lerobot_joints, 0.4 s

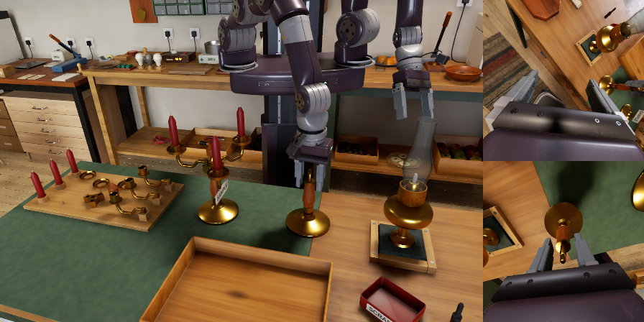R joints -25 54 9 84 0 32 -133, 479 10 132, 0 1 -100, -38 -92 -1, 42. L joints 44 -10 51 134 -45 -30 -148, 301 314 235, 55 5 -83, 43 -87 24, 94. Torso joints 866. Base. Camera 1247 -93 633, -87 -8 -49, -6 100 -5
{"right_j1.pos": -25.2, "right_j2.pos": 54.5, "right_j3.pos": 8.7, "right_j4.pos": 84.4, "right_j5.pos": 0.4, "right_j6.pos": 32.1, "right_j7.pos": -132.7, "right_grip.pos": 45, "left_j1.pos": 44.2, "left_j2.pos": -10.2, "left_j3.pos": 50.6, "left_j4.pos": 134.0, "left_j5.pos": -45.4, "left_j6.pos": -29.6, "left_j7.pos": -147.7, "left_grip.pos": 100, "t1.pos": 865.8, "forward.pos": 0.0, "left.pos": 0.0, "turn_left.pos": 0.0}

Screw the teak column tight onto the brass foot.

{"right_j1.pos": -25.1, "right_j2.pos": 54.0, "right_j3.pos": 9.4, "right_j4.pos": 84.3, "right_j5.pos": 0.8, "right_j6.pos": 31.7, "right_j7.pos": -142.9, "right_grip.pos": 3, "left_j1.pos": 44.2, "left_j2.pos": -10.3, "left_j3.pos": 50.6, "left_j4.pos": 134.0, "left_j5.pos": -45.4, "left_j6.pos": -29.6, "left_j7.pos": -147.7, "left_grip.pos": 100, "t1.pos": 865.8, "forward.pos": 0.0, "left.pos": -0.1, "turn_left.pos": 0.0}
